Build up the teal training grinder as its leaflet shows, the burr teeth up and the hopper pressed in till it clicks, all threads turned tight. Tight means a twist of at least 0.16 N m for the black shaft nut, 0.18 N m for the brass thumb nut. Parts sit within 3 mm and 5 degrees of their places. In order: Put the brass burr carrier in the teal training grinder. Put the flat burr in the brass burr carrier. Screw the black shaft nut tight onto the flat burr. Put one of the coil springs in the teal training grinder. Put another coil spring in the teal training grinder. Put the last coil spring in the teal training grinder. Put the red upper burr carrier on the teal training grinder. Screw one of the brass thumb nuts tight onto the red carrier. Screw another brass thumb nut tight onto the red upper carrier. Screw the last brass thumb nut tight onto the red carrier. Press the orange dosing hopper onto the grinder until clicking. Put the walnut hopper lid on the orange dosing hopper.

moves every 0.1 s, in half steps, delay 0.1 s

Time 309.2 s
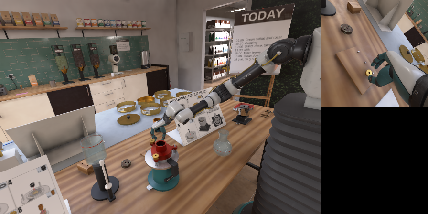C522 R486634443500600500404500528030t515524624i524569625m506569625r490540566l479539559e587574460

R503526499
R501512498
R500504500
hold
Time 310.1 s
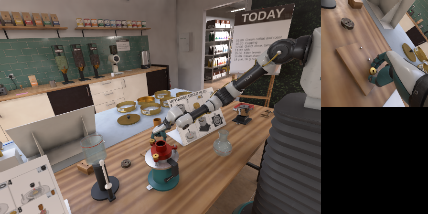C522 R486639443500600500404500528029t515525624i524569625m506569625r490540566l479539559e587576457

Rt500504500i500495500m500495500
Rt500504500i500495500
Rt501500500i500499500m501500500
Rt501505499i499499499m500499499
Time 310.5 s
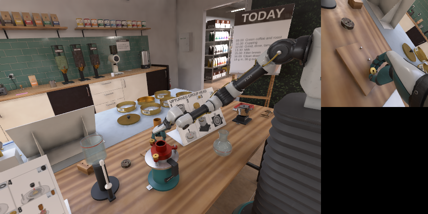C522 R486639443500600500404500528020t515529625i524563626m506564626r490540566l479539559e587576457

Rt501509497i499497498m500497498r500500497l500500498
Rt501512496i499495498m499495498l501500497
hold
R503482499t500510497i499494499m500494498r500500497l501501497
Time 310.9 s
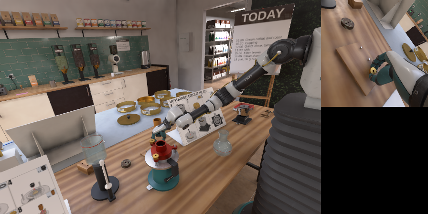C522 R486639443500600500404500528018t515530624i524563625m506564625r490540564l479539558e587576457

R503456497
R502440490500492500500r500500497l500500498
R504440478500476500500r500500497l500500498
R507450469500466500500
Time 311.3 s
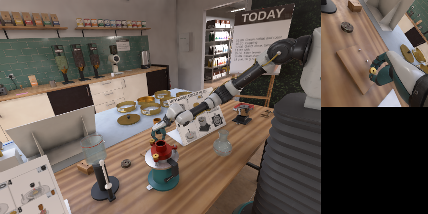C522 R486633442500600500403500526018t515531624i524563625m506564625r491540561l479540555e587573462

R507454462500462500500r499501497l500501498
R507458462500462500500
R507458462500460500500
R507460462500460500500t501510498r500501499l500501499
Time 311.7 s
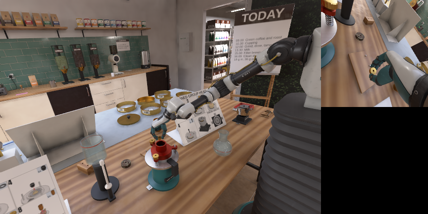C522 R487624436500600500400500501018t515531624i524563625m506564625r490541558l479540552e586566469

R509460463500460500500
R511460464500462500500
R511462464498462499500r500501499l500501499
R511462464498462499500
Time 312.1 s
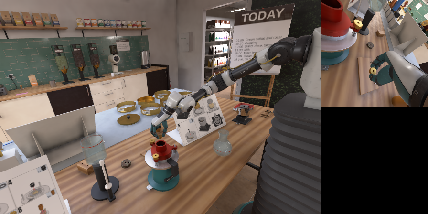C522 R489616428499600501404500473018t515530624i524562625m506564625r490541557l478541552e583558474

R513462464500460500500
R517462466500462500500
R518462464500462500500
R519464465498462499500
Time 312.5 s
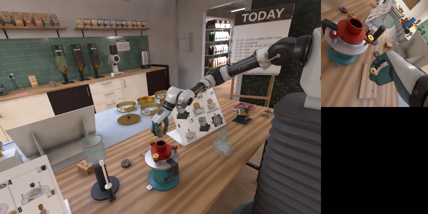C522 R492608420499600500417500445018t515530624i524562625m506564625r490542556l478542551e579547477

R519464465498462499500
R521464467500462500500
R521464465500460500500
R523466466501462498500
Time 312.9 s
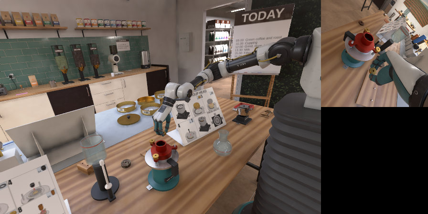C522 R495603414499600500432499426018t515530624i524562625m506564625r490542556l478542551e577541478

R521468465501462498500
R521470465500462500500
R519472465500462500500
R520474463500462500500
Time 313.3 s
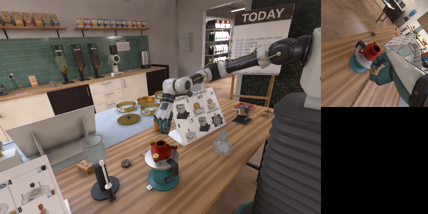C522 R499596406499600500458500409018t515530624i524562625m506564625r490542556l478542551e574545473

R518476462498462499500
R517480459500460500500
R515482459500460500500
R514486456501462498500
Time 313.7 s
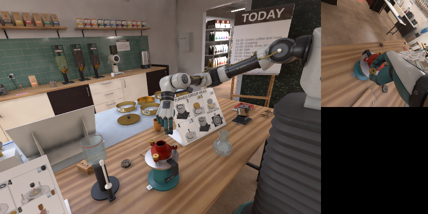C522 R502592400499600500481499402018t515530624i524562625m506564625r490542556l478542551e572552467

R513488458501462498500
R512492455500462500500
R512496455500462500500
R511504464500470500500
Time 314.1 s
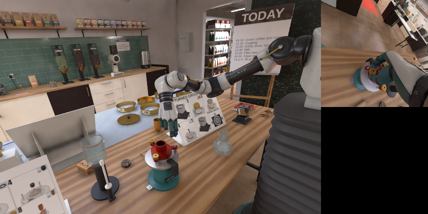C522 R505590391500600499509499400018t515530624i524562625m506564625r490542556l478542551e568561451

R508518479500482500500
R505524493
R504518501
R504506501
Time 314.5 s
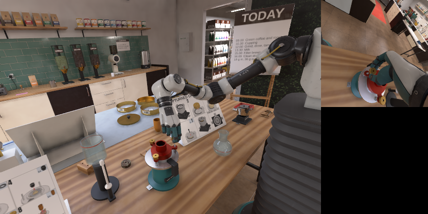C522 R506594386500600499524499403018t515530624i524562625m506564625r490542556l478542551e566565442

R504500499
R503498499
hold
R503496499
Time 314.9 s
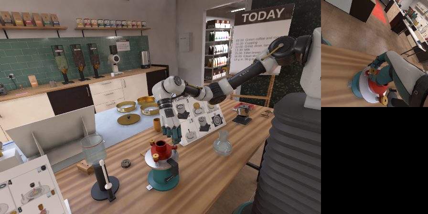C522 R506595386500600499523499403018t515530624i524562625m506564625r490542556l478542551e567565442

hold
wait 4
R504496501
hold
hold
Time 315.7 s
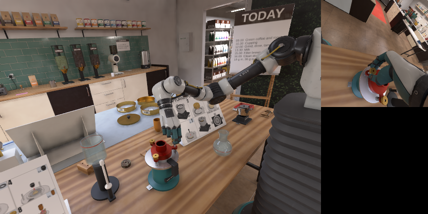C522 R506595386500600499523499403018t515530624i524562625m506564625r490542556l478542551e567565442

hold
R503498499
R503502499
R504506501t502511497r500501500
R504506501
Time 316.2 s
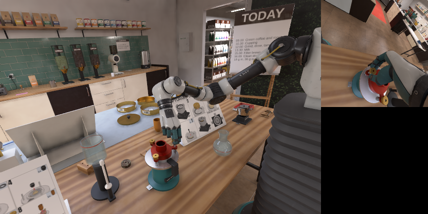C522 R506596386500600499523499403018t515530624i524562625m506564625r490542556l478542551e567565442

R502506501
R503506499
R503508499
R504506499
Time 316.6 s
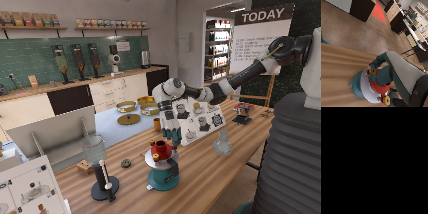C522 R506599386500600499523499403018t515530624i524562625m506563625r490543556l478542551e568566442

R504506499
R504506499
R504506499
R504502501502498501500
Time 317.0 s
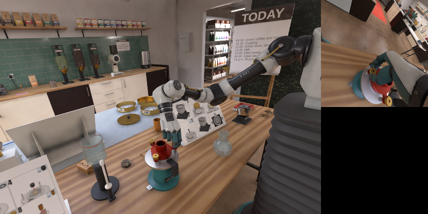C522 R506600386500600499523499403018t515530624i524562625m506563625r490543556l478542551e568567442

R504496499500500500500
R504496499500500500500
hold
hold
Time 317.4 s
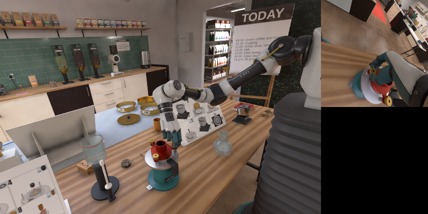C522 R506600386500600499524499403018t515530624i524562625m506563625r490543556l478542551e568567442

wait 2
R504496501t501506498i500497499m500497499
R505496504503500499500t500501500i500499500m500499500
R517498506t500498500i500502500m500502500
R532498512t500496500i500503500m500503500
R530496528
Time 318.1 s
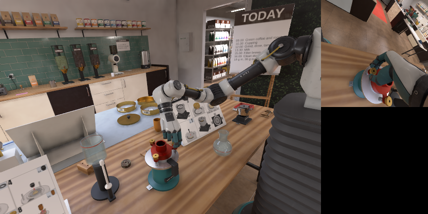C522 R507600387501600500524500403019t515530624i524562625m506565625r490543556l478542551e568567443

R513494539t500498500
R483496524
R456498503
R438498488m498494498
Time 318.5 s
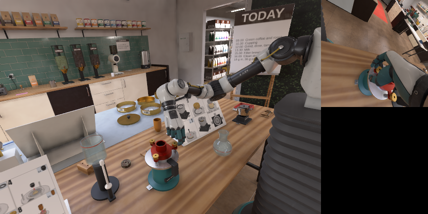C522 R509600392501600500525500403028t515526624i524565625m509573627r490543556l478542551e569565447

R433498480m496487497
R458500457m497480495
R490500439i495488498m499488496
R529498455i497490498m500499500
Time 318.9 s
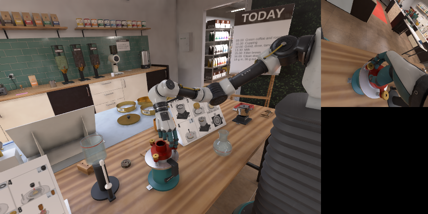C522 R501600387501600500524500403028t515526624i526573627m506566624r490543556l478542551e564565435

R554492488i499499499m500504501r500500503l500499501
R566492511i500502500m500505502r500499504l501498505
R563494519t506502500m500503501
R539496540t511509500
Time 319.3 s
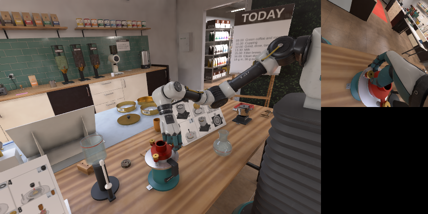C522 R507600383500600501524501403032t506519624i523565625m506566624r490543558l478541552e568569439

R500496559t507508499r500500502
R465498545t501502500l500500502
R448498513t499500500r500500502
R438498490t498499500r499500502
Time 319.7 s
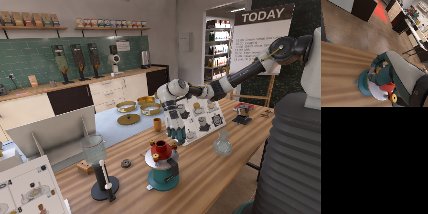C522 R510600392501600500524500403026t517527624i524567625m507570626r490542561l479540556e570565450

R433500480m496489498l500500501
R458502457m497482496r500500502
R492502440i496488499r500499501l500499501
R531498456i498492499m500499500r500499501
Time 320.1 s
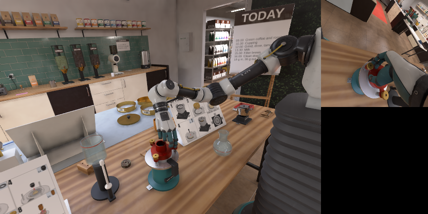C522 R500600387501600500524500403028t515527624i525573626m506567625r490542563l478540558e564565435

R556492486i500499500m500503501r500499501
R567492510l501500501
R561496518r500500501
R537496539t511509500r500499501
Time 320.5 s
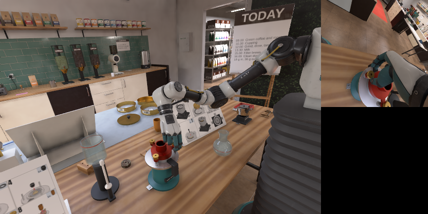C522 R509601384500600501524501403034t508518625i524567625m506567625r490541565l479539559e570569443

R501496560t507509499
R465496545t501502500
R448498513
R436498489m499497499
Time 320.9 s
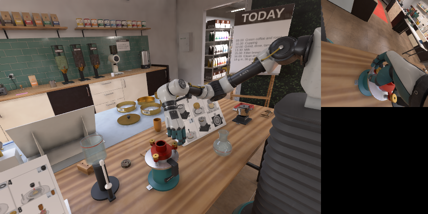C522 R510600392501600500524500403026t517527624i524567625m507570626r490540566l479539559e570565450

R433500480t499499500m497489498
R458502457m497482496
R494502440i496488498
R534498455i498492499m500499500
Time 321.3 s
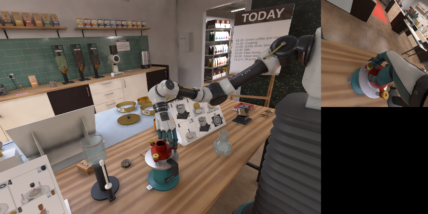C522 R500601385501600500524500403026t515526624i524570626m506565625r490540566l479539559e564566433

R556494486i500498500m501503501
R564492511i500501500r500500501
R561494518
R537496539t511509500
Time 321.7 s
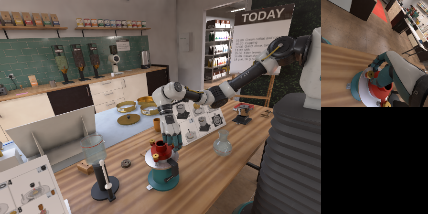C522 R507601383500600501524501403033t506518624i524566625m506567625r490540566l479539559e569569439

R500496559t505508499
R466498545t501502500
R448500513t499500500
R438498490
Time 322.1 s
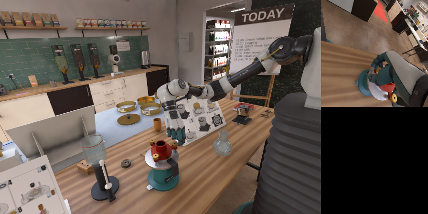C522 R509600392501600500525500403028t516527624i524567625m509573626r490540566l479539559e569565447

R433500480m496489497
R458502457m496482496
R496502441i496487499
R534498455m500499500
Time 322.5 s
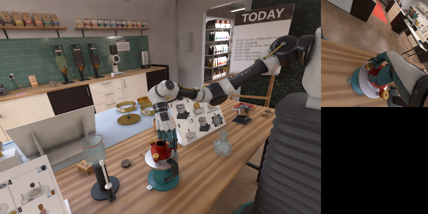C522 R500601387501600500524500403028t515527624i525572626m506567625r490540566l479539559e564565435

R555494488i500498500m501503501
R565492509i501501500
R561494518
R537496539t511509500
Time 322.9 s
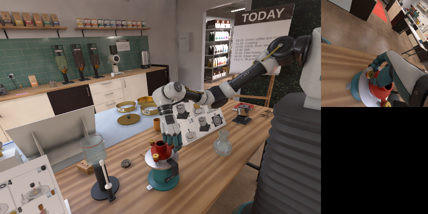C522 R507601383500600501524501403033t506518624i523566625m506567625r490540566l479539559e569569439

R501496562t506509499
R466498545t501502500
R448498513t499500500
R438498488t498499500
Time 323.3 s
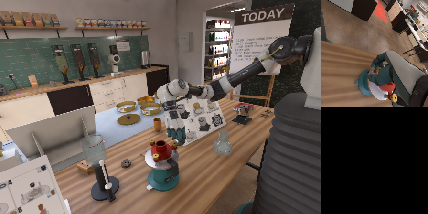C522 R510601392501600500524500403026t517528624i524567625m508570626r490540566l479539559e570565450

R432500477m496491498
R455502454m495482496
R485500437i495490499m497485496
R527498455i496490498m499497499
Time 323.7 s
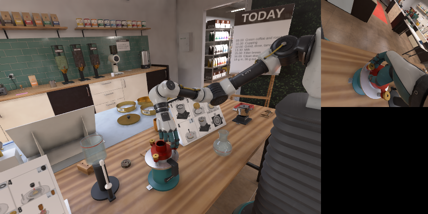C522 R501601387501600500525500403029t515527624i526574626m507568625r490540566l479539559e564565435

R555494488i499498500m500502501
R567492510i500501500
R565494520
R541496540t514507500m500501500
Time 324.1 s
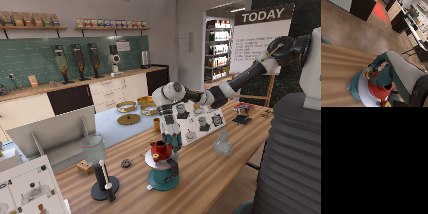C522 R507601383500600501524501403031t504520624i523566625m506566625r490540566l479539559e569569439

R503496561t511510499m500501500
R466498545t502503500
R447498510t499500500
R436498487t497499500
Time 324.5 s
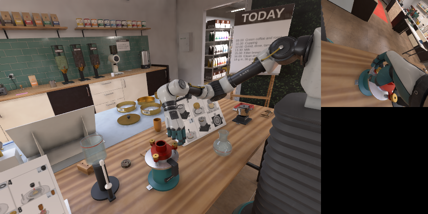C522 R510601392501600500525500403027t517527624i524567625m509571626r490540566l479539559e569565447

R429498474m495495499
R442500443m491491498
R494506500503500497500t500498500i500502500m489481496 B500500500
R490504498i497506501m496481495
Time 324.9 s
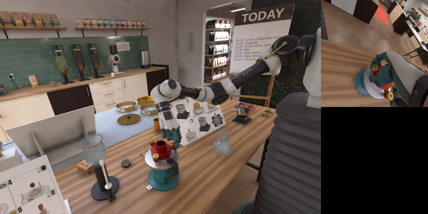C522 R504601388502600500527499404030t515527624i529569626m506573627r490540566l479539559e565565436

Ri497497499m500493498
Ri496491499m501491498
Ri496492499m500495499
R500494506501502504500i498495499m501497499
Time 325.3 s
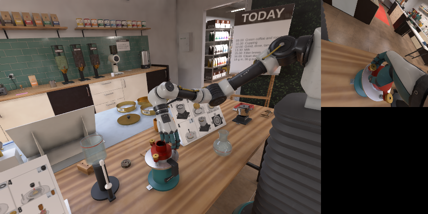C522 R504602389505600501528499404033t515525624i525576626m505570626r490540566l479539559e565565438

R503494503502508507500t500507499i499491498m501495498r500500499l500500499
R511492500500510511500t501516496i499487497m501491496r500500497l500500497
R518490496499508508500t502525492i498482496m500486495
R518488496t502521492i498482496m500486495r500500497
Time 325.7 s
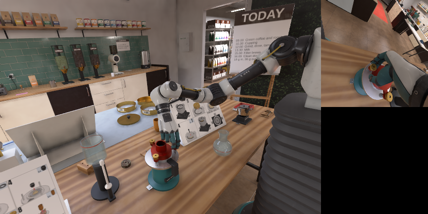C522 R504602389500600501524501403027t515531623i525575626m505570625r490540565l479539558e567566441

R515488499t501513496m501487496r500500497l501501498
Rt501505499i498490498m501492497l501501498
Rt500497501i499495499m502496499r500500497l501501498
Rt501496501i499497500m502498499r500500497l500500498
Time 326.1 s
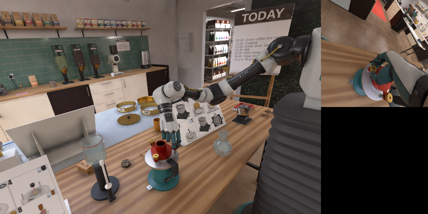C522 R505601388498600500522501402016t515537622i524570625m505566625r490540561l479540555e569567444

Rt501494501i499498500m502499499l500500498
R515492499501496498500t501504499i499493499m501494497r500501499
R517492495501494496500t501516494i498487496m501487494
R512494496t502526489i498485495m500482492r500502499l500501499
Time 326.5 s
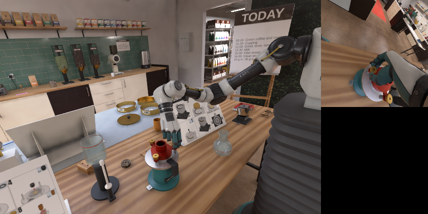C522 R506600388499600500523500403021t516533623i523568625m506569626r490540559l479540553e569567444

R506496496m500482493
Rt503525489i499491498m499482493r500501498l500501499
Rm499481493l500501499
R504496499t501515494i500495499m500489496l500500499
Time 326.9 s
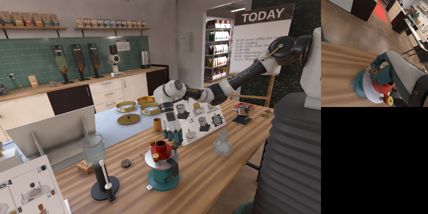C522 R507600387500600501524501403013t516536622i523561623m506567625r490542558l478541552e569567443

Rt500502499i500500499m501498499r500500501l500500501
Rt500499500i500502500m501501500
Ri499502500l500500501
hold
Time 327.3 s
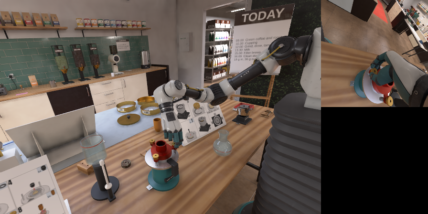C522 R507600387500600501524501403017t516533623i522562624m506569626r490542558l478542553e569567443

hold
Rm500499499
hold
R501498498
R498500495t501502499i500500499
R496500494t501503499
R498500495497502501500t500503499
